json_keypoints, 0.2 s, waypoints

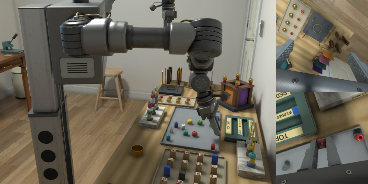R 567 -182 48, 37 -18 -91, -45 -89 0, 17. L 448 380 333, 0 0 -100, 0 100 0, 110. Camera 200 -1146 592, 6 93 -36, 100 -6 0
{"right": {"points": [523.0, -160.0, 157.4, 575.5, -165.3, 48.0, 558.8, -198.6, 48.0]}, "left": {"points": [447.6, 380.2, 453.3, 447.7, 445.1, 333.3, 447.5, 315.1, 333.3]}}

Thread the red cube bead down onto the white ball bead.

{"right": {"points": [567.1, -199.6, 224.8, 618.0, -207.6, 115.3, 603.9, -235.7, 115.3]}, "left": {"points": [446.9, 380.0, 453.6, 447.1, 445.0, 333.6, 446.9, 315.0, 333.7]}}
